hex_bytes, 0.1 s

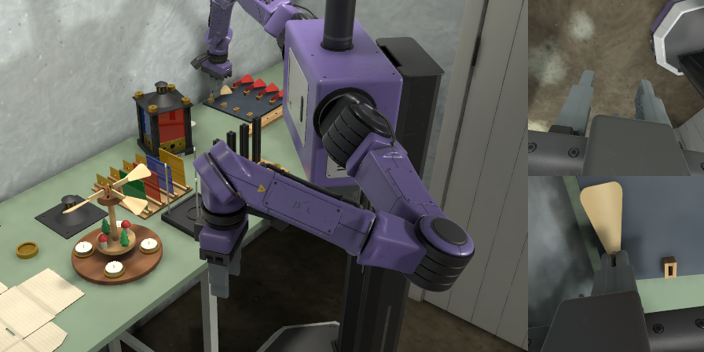R -147 950 1943, -8 100 6, 78 10 -62, 3. L -50 715 775, 0 100 0, 29 0 96, 46. Base. Camera 986, 1 55 83, 100 -2 0

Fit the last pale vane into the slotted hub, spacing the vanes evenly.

8067FA7FA800800800FF7800800800800800800833800800800
